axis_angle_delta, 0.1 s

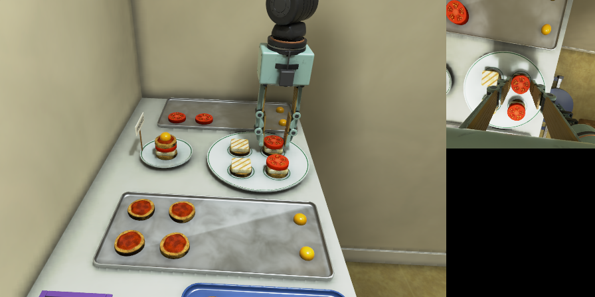R 498 -435 57, 0 0 -100, -100 -2 0, 56. Camera 621 340 521, 2 -83 -55, -100 -4 3

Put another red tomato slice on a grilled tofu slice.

position: 0.0 0.0 -0.2; gripper: 7.2
